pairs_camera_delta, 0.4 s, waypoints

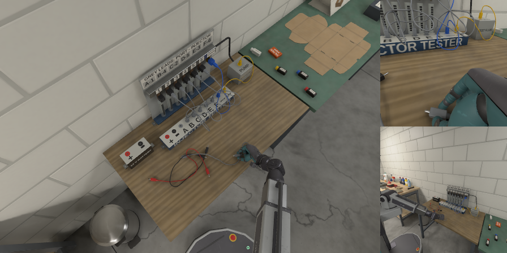R 257 152 1198, -55 35 76, 1 -91 42, 0, tips 16 36 121, 16 62 122, 7 32 77, -8 29 69, -16 30 59. Base. Camera 1949, -2 -43 -90

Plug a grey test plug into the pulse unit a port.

position x=+0 y=+1 z=+3 rotation rx=+0.0 ry=+0.1 rz=+0.1 thumb thumb_x=+0 thumb_y=+7 thumb_z=-2 index index_x=+1 index_y=-7 index_z=-2 middle middle_x=+0 middle_y=-1 middle_z=-5 ring ring_x=+0 ring_y=+0 ring_z=-4 little little_x=+0 little_y=+1 little_z=-1 | base forward=+0 left=+0 turn_left=+0.0
